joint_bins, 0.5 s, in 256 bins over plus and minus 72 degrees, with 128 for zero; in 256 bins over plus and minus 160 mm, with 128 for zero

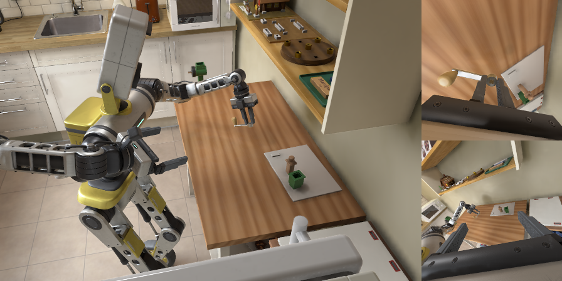R joints 37 139 -21 125 24 51 -66, 323 -225 1292, 50 81 -30, 80 -56 -20, 110. L joints 4 57 17 103 -108 94 82, 416 436 934, 35 -22 -91, 90 -18 39, 22. Torso joints 410. Base. Camera 631 -864 1854, -23 75 -62, 96 28 -2

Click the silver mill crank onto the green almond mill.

128 128 128 128 128 128 128 255 83 100 192 149 121 130 112 28 129 128 128 128
